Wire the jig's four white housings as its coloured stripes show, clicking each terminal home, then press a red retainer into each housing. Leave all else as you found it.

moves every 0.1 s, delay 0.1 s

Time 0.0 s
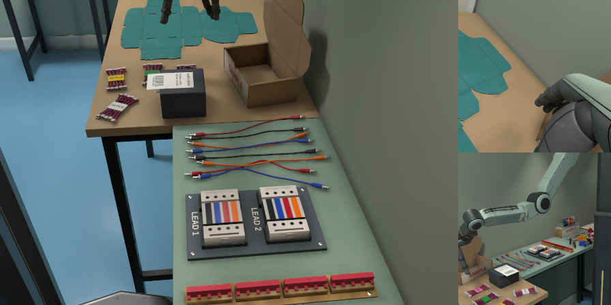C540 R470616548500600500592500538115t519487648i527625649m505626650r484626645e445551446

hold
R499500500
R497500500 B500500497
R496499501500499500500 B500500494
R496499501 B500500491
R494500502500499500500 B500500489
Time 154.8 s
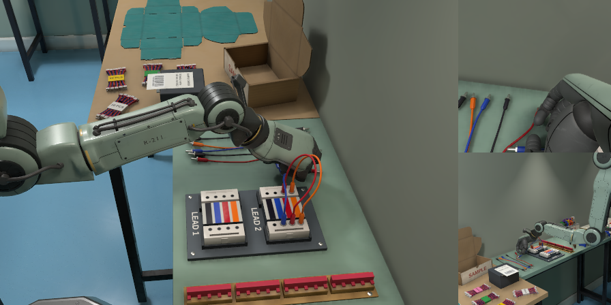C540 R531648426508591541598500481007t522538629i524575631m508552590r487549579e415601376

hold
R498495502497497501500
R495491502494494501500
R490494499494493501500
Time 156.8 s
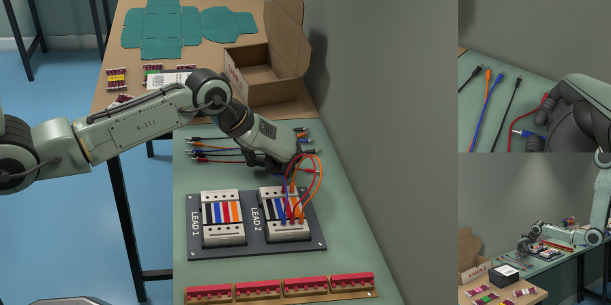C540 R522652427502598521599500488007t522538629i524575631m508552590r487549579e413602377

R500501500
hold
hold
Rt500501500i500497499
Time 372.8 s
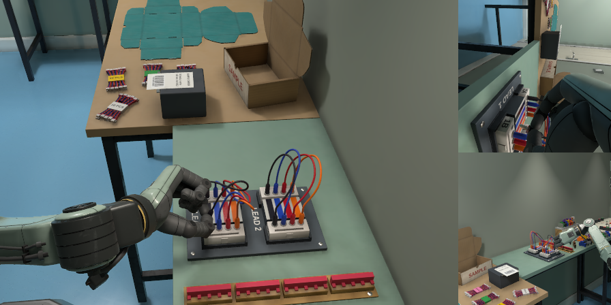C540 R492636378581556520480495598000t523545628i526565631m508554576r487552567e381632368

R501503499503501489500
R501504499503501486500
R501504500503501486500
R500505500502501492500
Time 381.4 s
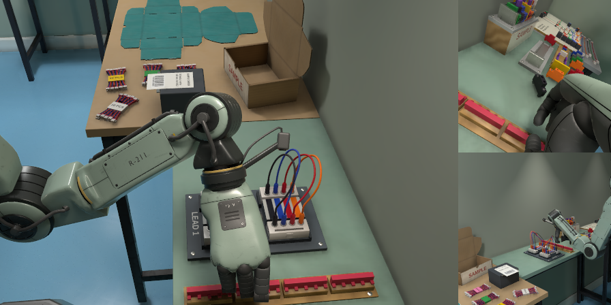C540 R509641350514599503511502401006t522538629i524575631m507552589r487549579e417624372

R500500500
hold
hold
R500503500
R501507500499500500500
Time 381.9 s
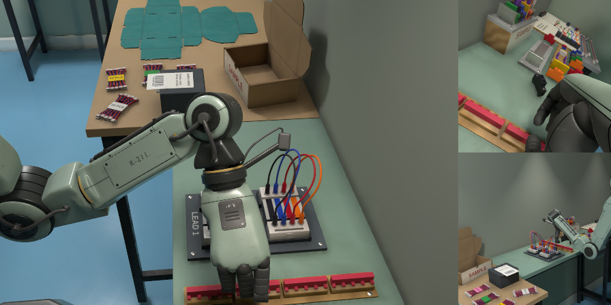C540 R509641350514599503510501401006t522538629i524575631m507552589r487549579e418624372

R501508500498500500500
R501508500
R501508500
R501508500
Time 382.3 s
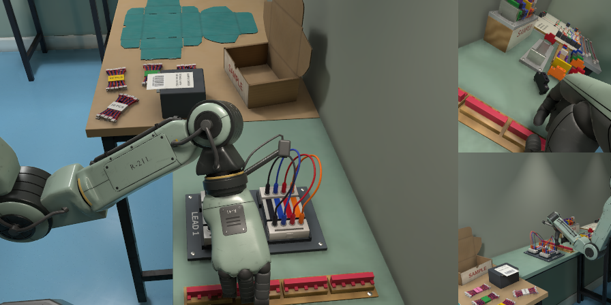C540 R510645350514599501510500401006t522538629i524575631m507552589r487549579e417624372

R500506500
R500504500
hold
hold
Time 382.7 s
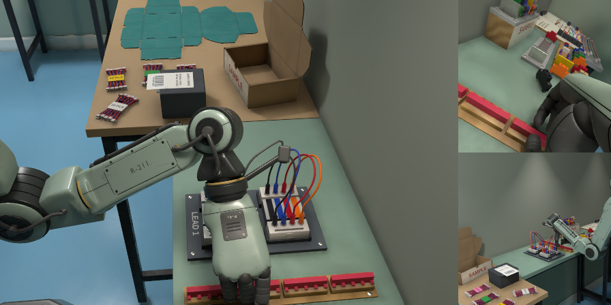C540 R510648350514599501510500401006t522538629i524575631m507552589r487549579e416625372

hold
Rt500503500i500496500
Rt500505500i500495500
hold
Rt500503500i501495500
Rt500503500i501495500
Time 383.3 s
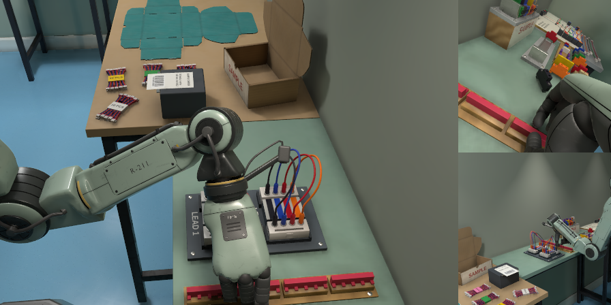C540 R510648350514599501510500401000t522542629i524571631m507552589r487549579e416625372

Ri501495500
Rt500499499i500499499
Rt500502498i500497498m500500499r500500499
Rt501505497i501495497m501500496r500500496
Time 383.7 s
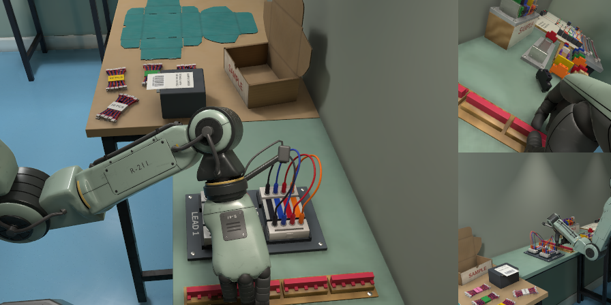C540 R510647350514599501510500401000t522543629i525567631m507552589r487549579e416625372

Rt501507497i501494497
Rm500500496r500500496
Rt501508497i501493497m500500496r500500497
Rm500500496r500500497
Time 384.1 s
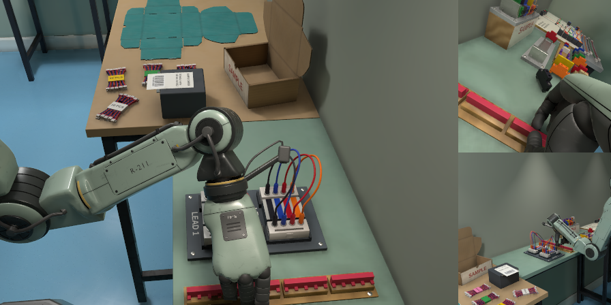C540 R510648350514599501510500401000t522543628i525567631m508553585r487549575e416625372

Rm500500496r500500497
Ri501493496m500500496r500501497
hold
Rm500500497r500501497
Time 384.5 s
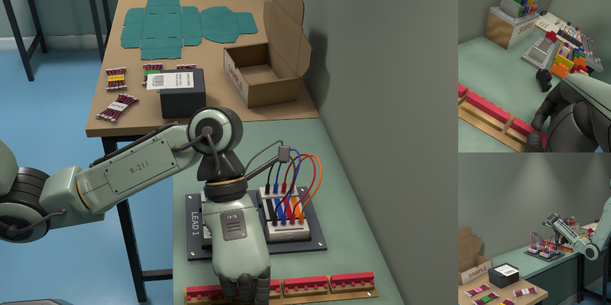C540 R510648350514599501510500401000t522543629i525567631m508553580r487549571e416625372

R500499500
R500498500m500501497r500501498
R500496500
R500493500r499502499
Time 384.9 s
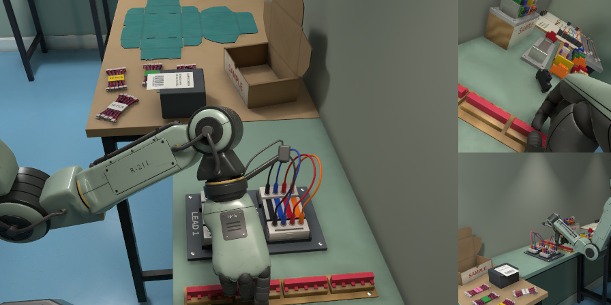C540 R510647350514599501510500401000t522543629i525567631m508553577r487550569e416625372

R500490500
R500489500
R500490500
R501492500
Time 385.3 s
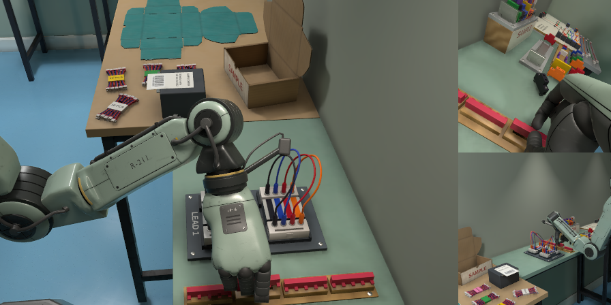C540 R510643350514599501510500401000t522543629i525567631m508554576r486552568e418624373

R500496500
R500499500
hold
R500500500
hold
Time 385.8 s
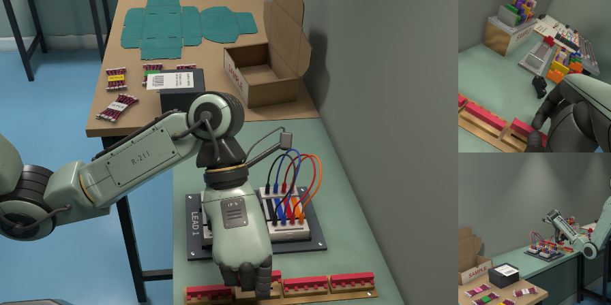C540 R510641350514599501510500401000t522543629i525567631m508554576r486552568e418623373

R500496501499499500500t502509496i502492496
R501489504499498500500i502492495
R503480510498494500500t502509495
R505471517497489500500
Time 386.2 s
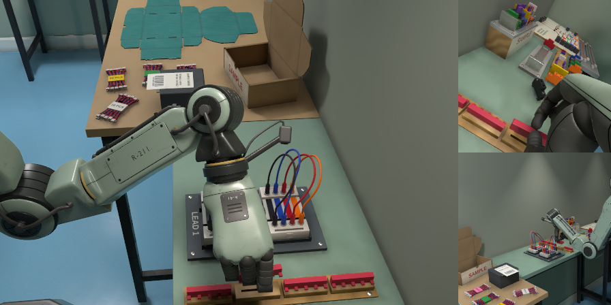C540 R510638351514599500513499401000t522544629i525567631m508554576r486552568e419623373

R507465523496486500500
R508464526496484499500
R508465527496484499500
R508466527496483499500
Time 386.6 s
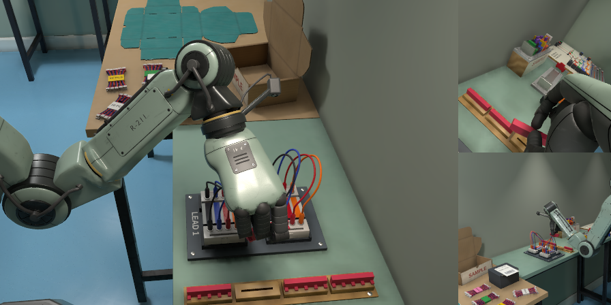C540 R514622361515599497535492407000t522544629i525567631m508554576r486552568e423621377

R508470528497483499500
R507474530498483499500
R506479532499482500500
R506483534501482501500
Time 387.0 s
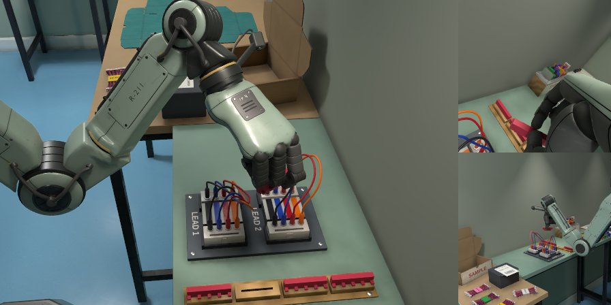C540 R517610374517599497558487419000t522544629i525567631m508554576r486552568e427618382

R506488534502482502500
R505493535503482503500
R505498535504483504500
R504503536504483505500
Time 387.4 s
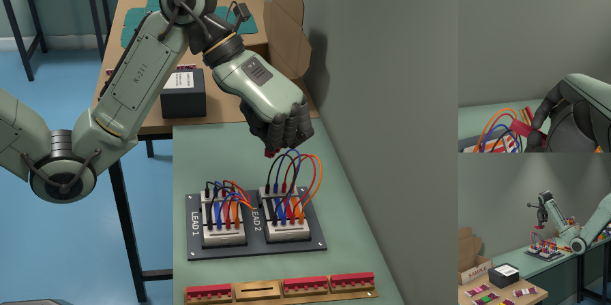C540 R519605392512599505580493441000t522544629i525567631m508554576r486552568e431615387

R504506537504483505500
R503509536504484506500
R503512535503484507500
R503513535503483507500
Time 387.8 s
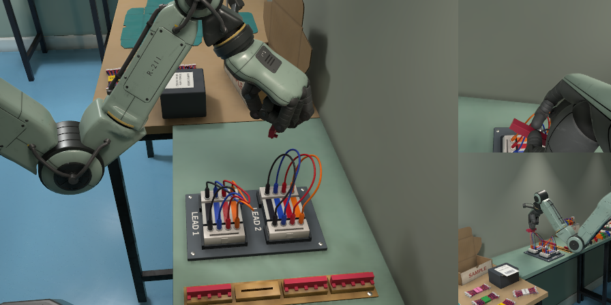C540 R520608407502599510592502460000t522544629i525567631m508554576r486552568e433613389

R503515535503483506500
R503517534503484506500
R504518533502484506500
R503520533502483505500
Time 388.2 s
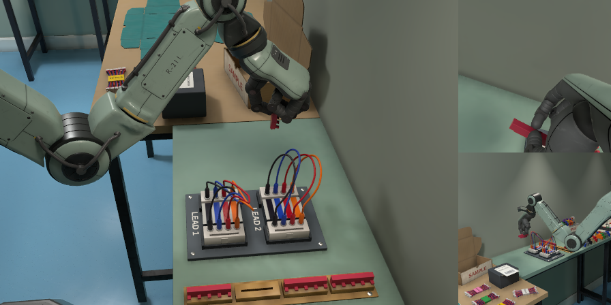C540 R521616424487599511598514488000t522544629i525567631m508554576r486552568e436610392

R503522533502483505500
R503523531501483505500
R503524530501483505500
R502527530502483504500
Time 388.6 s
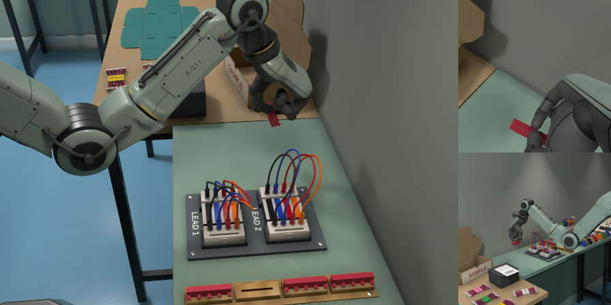C540 R522624437478597508597521512000t522544629i525567631m508554576r486552568e438608395

R502528531501483504500
R502529530500483504500
R502529527500485504500
R502530521501489503500
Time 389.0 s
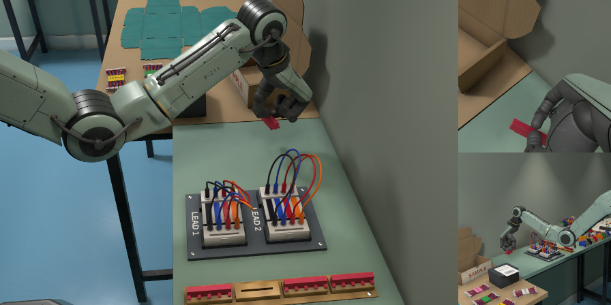C540 R522637450469595501588528537000t522544629i525567631m508554576r486552568e441604399

R501527513501493501500
R500522504
R500515500
R500509499
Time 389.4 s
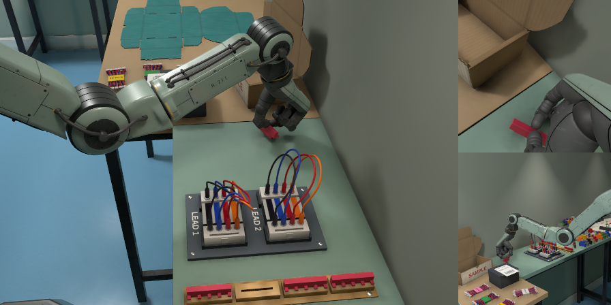C540 R522647455467594498584530545000t522544629i525567631m508554576r486552568e442602401

R500504499
R500501500500500500500
R500500500
hold
hold
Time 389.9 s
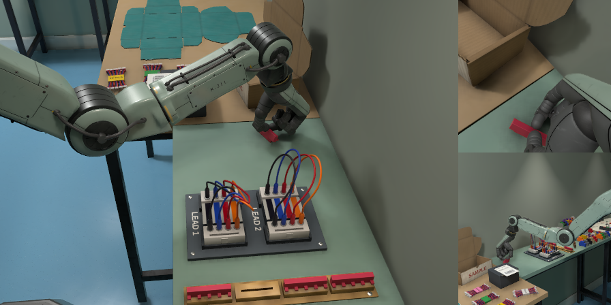C540 R522649455467594498584530545000t522544629i525567631m508554576r486552568e442603401

R501500500t501504498i500496498
Rt501500500i500499500
R501499500t500499500i500501500
R501498500t500499500
R500497500t500499500i500502500
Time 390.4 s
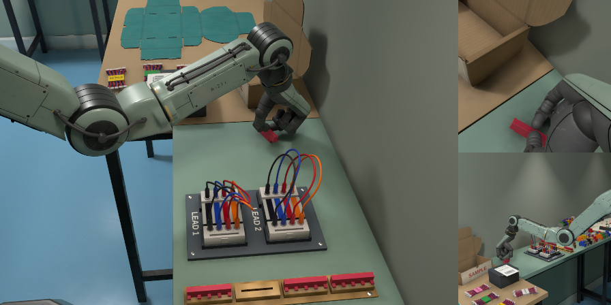C540 R523649455467594498584530545000t523543629i525567631m508554576r486552568e442602401

R500496500t500497500i500505500m500499504r500498503
R500493500500504499500t500494500i499508500m500499507r501497507
R500489500499508499500t500491500i498510499m500500507r501497508
R500489500498511498500t500489501i498510500m500500507r501498508
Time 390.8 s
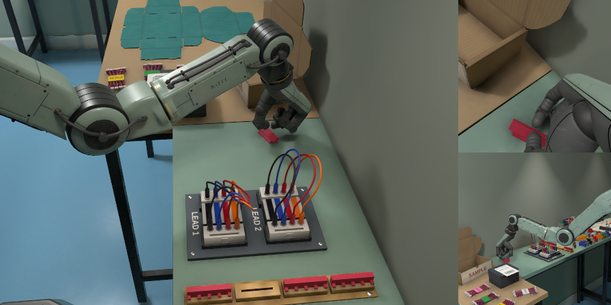C540 R523647455468595499585529543003t522540629i525572631m508553579r486550571e442602401

R500489501498515497500t500489500i498510499m500500507
R500492501498517498500t499490500i498511500r500500503
R500495500497517498500t498488506i498511504m500500504r500500502
R500497500496516498500t497488512i497511510
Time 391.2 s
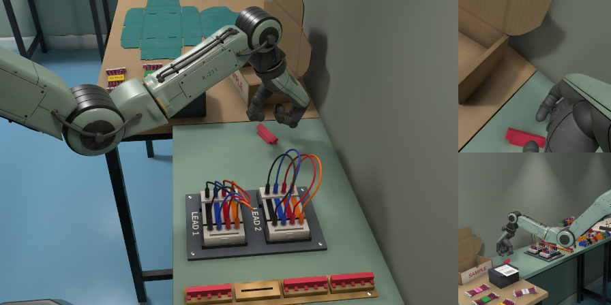C540 R523642455471596504594527523022t522527629i522585630m508552588r487548578e440604403

R500497500496516498500t498488516i498509514
R501497501497517498500t499491513i499507514
R500498501497517498500t501494508i500504509
R500498500496517497500i500505504
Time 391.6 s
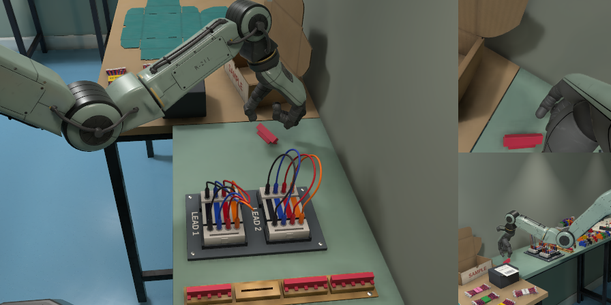C540 R523641456475597506597525496044t519512645i519599645m508553590r487548580e438604406

R500497500496516497500
R500497500497516498500t500498501i500503501
R501498501497517498500t499498500
R500499501497517497500
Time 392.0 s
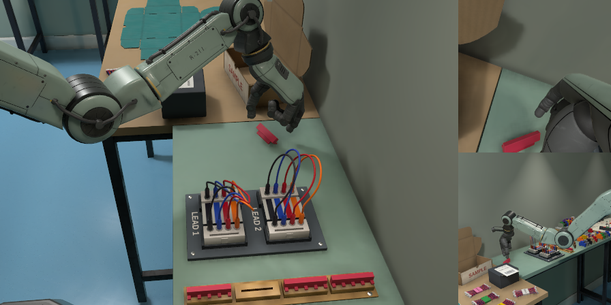C540 R524640456482598507592520467050t520509649i519604650m508553590r487548580e437601411

R500499500497516497500
R499498501497516497500
R499498501497516496500
R499499500497516496500
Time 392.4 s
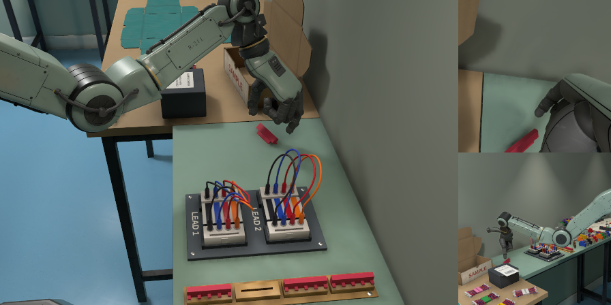C540 R524639456487599507583514446051t519508649i519604650m508553590r487548580e437599414

R500499501497517497500
R500499501497517497500
R499500500496516497500
R500501501496515497500
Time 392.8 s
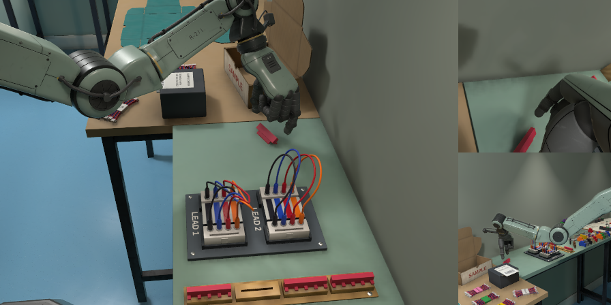C540 R524639456495600505566507426051t519508649i519604650m508553590r487548580e438595419

R500502501496514497500
R500504500497511498500
R500504500499507499500
hold
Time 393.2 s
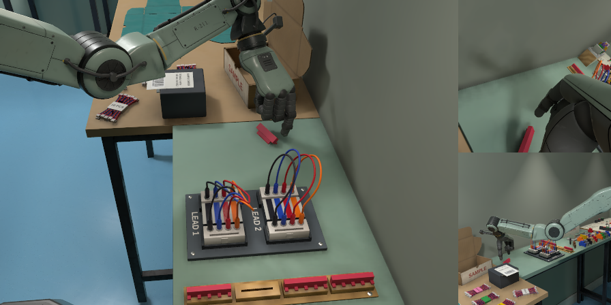C540 R524640456500600500550500413051t519508649i519604650m508553590r487548580e441588424

hold
R499501500
R498503499500499499500
R497504499
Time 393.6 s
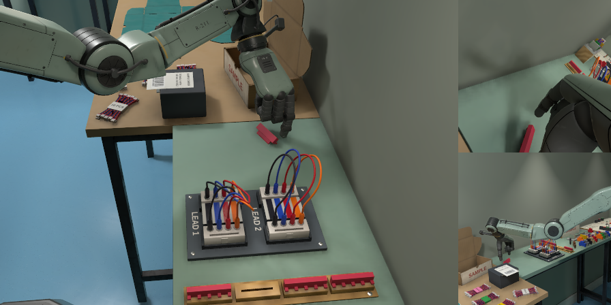C540 R524641456500600500548500412051t519508649i519604650m508553590r487548580e441588425

R497504499500499499500
R497504498500499499500
R497505498500498499500
R497504499
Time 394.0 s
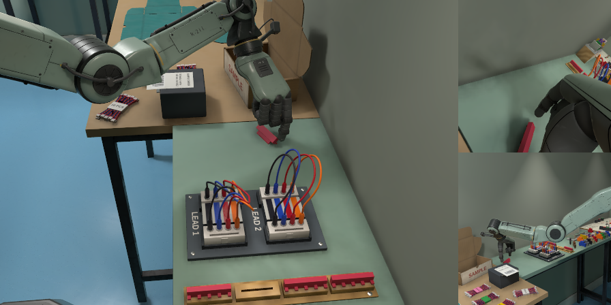C540 R523643455502600500549499413051t519508649i519604650m508553590r487548580e439591423

R497504499500499499500
R499505499
R500506499
R500506500
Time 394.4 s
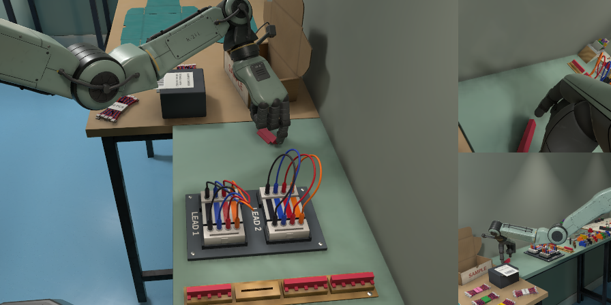C540 R522645455503600500550499414051t519508649i519604650m508553590r487548580e437594422

R500505500
R501505500
R501505500
R500505500
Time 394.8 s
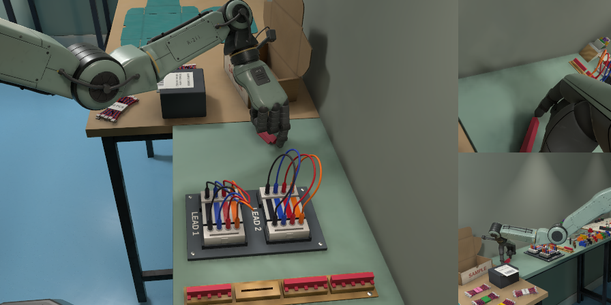C540 R522648455503600500550499414051t519508649i519604650m508553590r487548580e437594422

R500504500
R500504500
R500500500
hold
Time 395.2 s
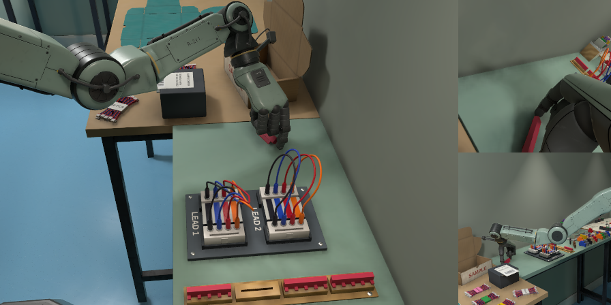C540 R522648455503600501550499414051t519508649i519604650m508553590r487548580e437594422

R500500500
hold
hold
hold
Rt500504498i500498500
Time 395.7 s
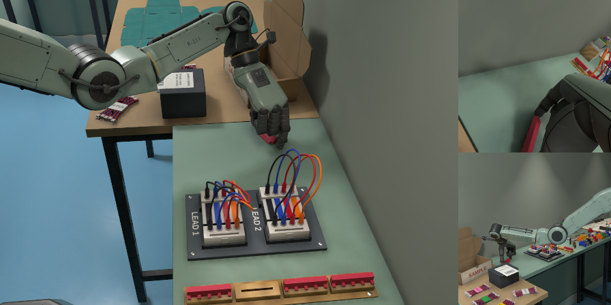C540 R522648455503600500550499414051t519508649i519604650m508553590r487548580e437594422

Rt500508492i500494495
Rt500507492i500491489
Ri500495492
Rt500503505i500497503m500500499
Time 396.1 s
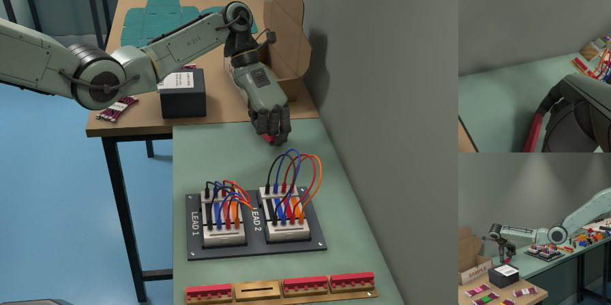C540 R522648455503600500550499414042t520514642i519599643m508553590r487548580e437594422

Rt500507507i501493507m500500496r500500497
Rt501513505i502486504r500500496
Rt501513501m500500496
Rt501514498i501485496m500500496r500500496
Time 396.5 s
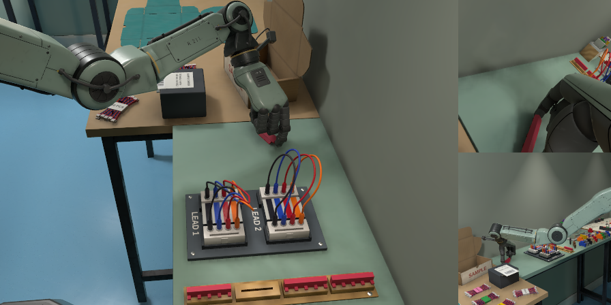C540 R522648455503600500550499414041t519515648i520598648m508553586r487548576e437594422

Rt501514496m500500496
R500502500i501486496m500500496r500500497
Rt501515496m500500496r500501497
hold
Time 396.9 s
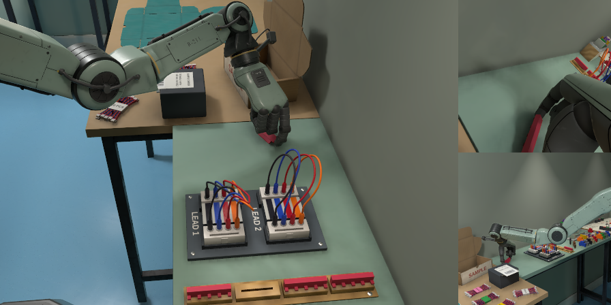C540 R522649455503600500550499414041t519515646i519598646m508553581r487548573e437594422

Rm500500497r500501497
Rt500513498m500501497r500501497
R500499500
R500497500
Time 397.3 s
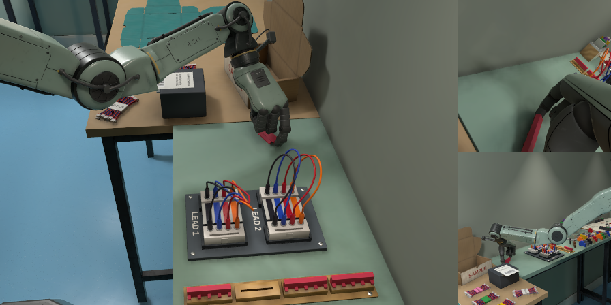C540 R522649455503600500550499414041t520516646i519599646m508553577r487550569e437594422

R500495500m500501499r499502499
R500492500
R500490499
R500488499
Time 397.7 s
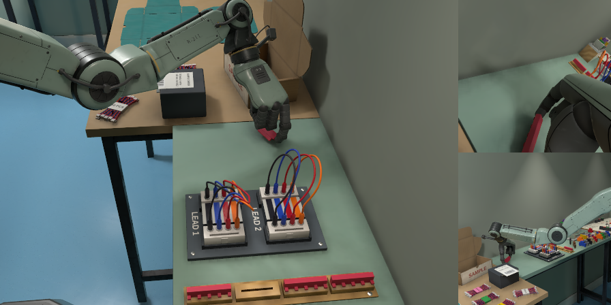C540 R522645455503600500550499414042t520515646i519598646m508555576r486552568e437594422

R500488500
R500491500
R500494500
hold
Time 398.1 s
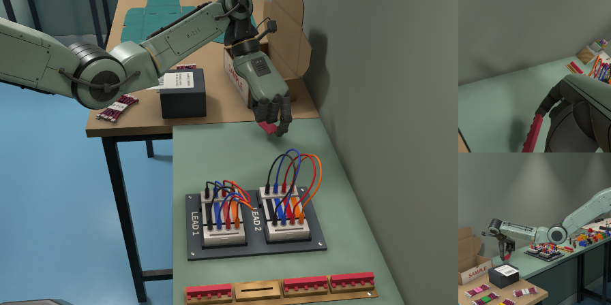C540 R522641455503600500550499414042t519515646i519598646m508555576r486552568e437593422

hold
hold
R501494496500498500500t501517497i503483498
R503486491500495500500t502527495i504474496
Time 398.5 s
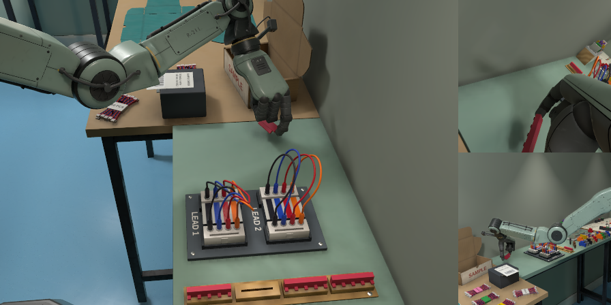C540 R522641455503600500551499414042t519515646i519598646m508555576r486552568e437593422

R507480479500491501500t502529494i504471494
R511477468500488502500t502529494
R514477462500486502500
R514478460500485502500t502529494
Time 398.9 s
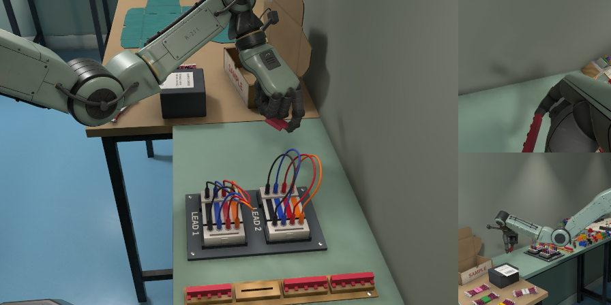C540 R527630442501600501566500425041t519516646i520598646m508555576r486552568e437600413

R513477459500484502500
R513476460499483502500
R512476461499483501500
R511476461499484501500
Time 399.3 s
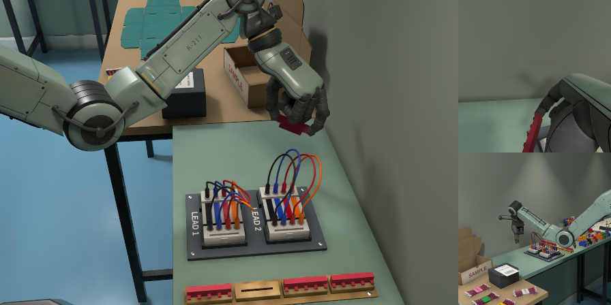C540 R533620424498600500583502444041t519516646i520598646m508555576r486552568e440604402

R510478458499485501500
R509480455500486501500
R508482453500488501500
R507484451499489501500
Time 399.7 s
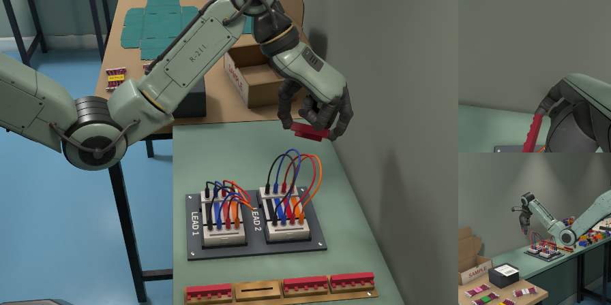C540 R536611407497600499592503461041t519516646i520598646m508555576r486552568e443604394

R506487451499490500500t504529493
R504491451500490500500
R500501451500489501500
R494513455500487501500
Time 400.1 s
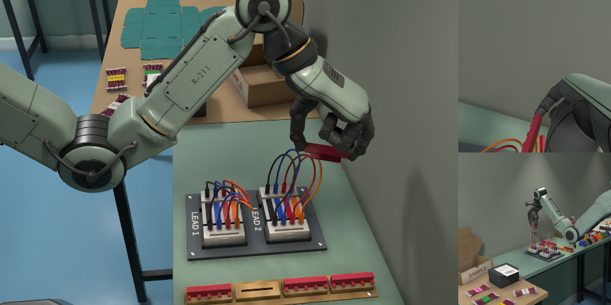C540 R539606385496600498597503477041t520516646i520598646m508555576r486552568e446605381

R487528466500487501500
R482539479500488501500
R481543489499489500500
R481543495499491500500
